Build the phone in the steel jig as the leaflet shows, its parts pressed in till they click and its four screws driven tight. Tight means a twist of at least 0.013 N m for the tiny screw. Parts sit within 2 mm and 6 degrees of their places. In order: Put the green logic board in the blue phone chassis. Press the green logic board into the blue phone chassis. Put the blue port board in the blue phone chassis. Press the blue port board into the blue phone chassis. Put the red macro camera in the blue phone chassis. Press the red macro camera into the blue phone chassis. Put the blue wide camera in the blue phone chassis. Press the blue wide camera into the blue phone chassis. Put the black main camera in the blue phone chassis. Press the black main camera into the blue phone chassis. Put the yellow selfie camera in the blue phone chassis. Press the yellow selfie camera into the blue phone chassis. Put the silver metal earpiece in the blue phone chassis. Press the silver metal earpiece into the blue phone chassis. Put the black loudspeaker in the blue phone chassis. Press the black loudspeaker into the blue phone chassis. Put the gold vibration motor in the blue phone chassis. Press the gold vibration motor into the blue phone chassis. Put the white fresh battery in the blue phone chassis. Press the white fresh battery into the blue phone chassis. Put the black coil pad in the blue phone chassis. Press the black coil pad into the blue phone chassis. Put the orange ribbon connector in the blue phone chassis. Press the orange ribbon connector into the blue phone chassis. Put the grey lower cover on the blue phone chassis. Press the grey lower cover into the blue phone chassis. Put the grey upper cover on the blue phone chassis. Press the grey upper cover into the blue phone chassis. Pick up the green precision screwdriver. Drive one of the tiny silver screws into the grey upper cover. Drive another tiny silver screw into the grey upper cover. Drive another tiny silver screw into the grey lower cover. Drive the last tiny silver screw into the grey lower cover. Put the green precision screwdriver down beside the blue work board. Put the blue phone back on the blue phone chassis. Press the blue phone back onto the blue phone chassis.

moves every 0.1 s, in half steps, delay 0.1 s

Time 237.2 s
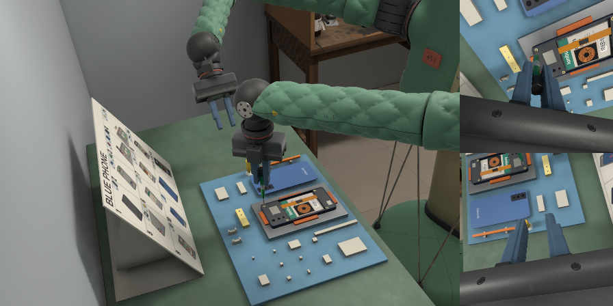C536 R484669507521571432405500470024e500625668 L503680463500600499591500458012e614612403

L503500500501610498500e487530500
L504500498501608498500
L503500500502608501500e487530500
L503500500502606501500
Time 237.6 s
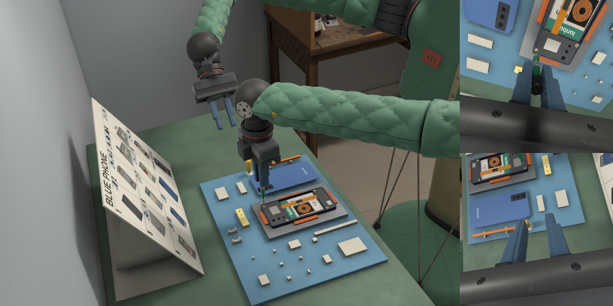C536 R484669507521571432405500470024e500625668 L503680463501600499531499405012e614616402

L503500500500602500500e489526501
L503500500500562500500
L503500500500522500500
hold
